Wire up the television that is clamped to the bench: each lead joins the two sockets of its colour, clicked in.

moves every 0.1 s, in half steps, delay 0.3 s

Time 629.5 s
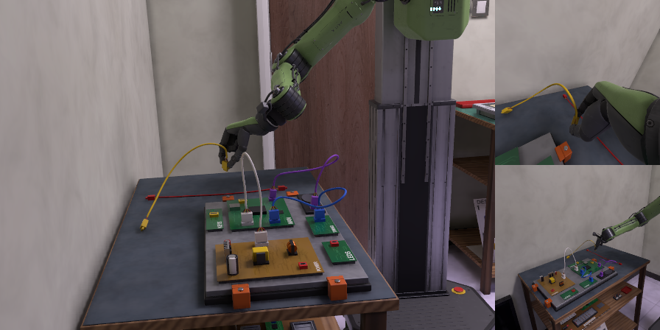C516 R487594585462588473424487564005t515533624i516562625m507545562r490543555e531541656

R501522474500424502500
R495532487500450498500
R496538496500476496500
R498528500500492496500
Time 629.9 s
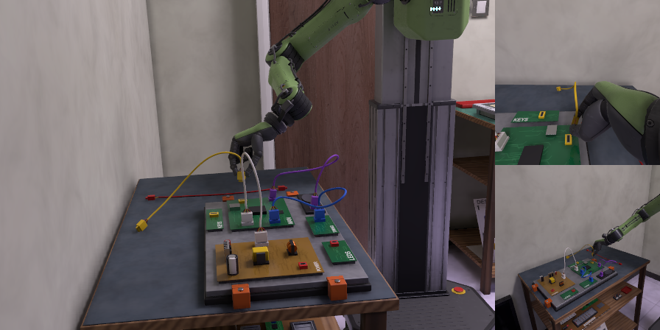C516 R493598575486586451401492514005t515534624i516562625m507545562r490543555e525533665

hold
hold
hold
hold
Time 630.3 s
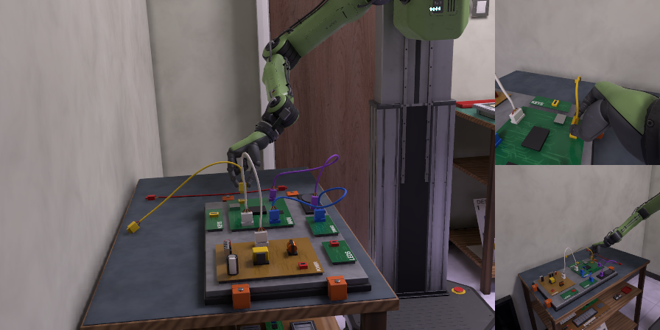C516 R493604574496586450400494498005t515534624i516562625m507545562r490543555e525534666

hold
R498500502
hold
hold
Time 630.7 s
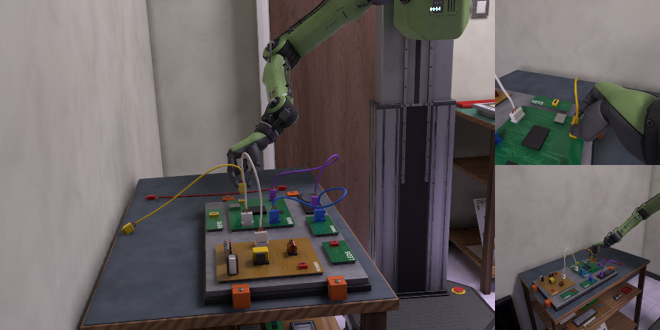C516 R493604574496586450400494497005t515534624i516562625m507545562r490543555e525534666

hold
hold
hold
hold
